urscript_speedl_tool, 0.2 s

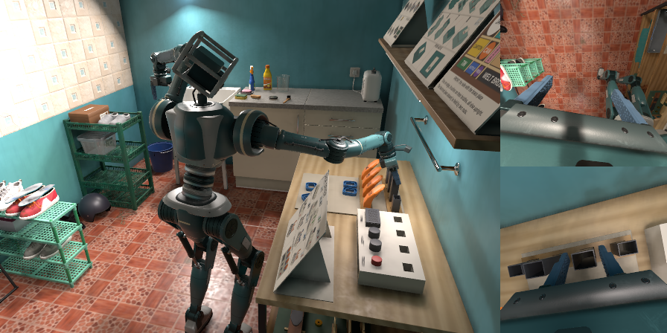R 643 737 1397, 41 91 -9, -25 1 -97, 55. L -475 458 1847, 0 100 0, 87 0 -49, 110. Base. Camera 870, -1 43 90, 100 3 0

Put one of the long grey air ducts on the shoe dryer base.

speedl(in_tool([-0.024, 0.000, 0.052, 0.00, 0.00, 0.00]), a=5) # right
rq_move(128) # right
speedl(in_tool([0.000, 0.000, 0.000, 0.00, 0.00, 0.00]), a=5) # left
rq_move(0) # left
set_base([0.000, 0.000, 0.00])
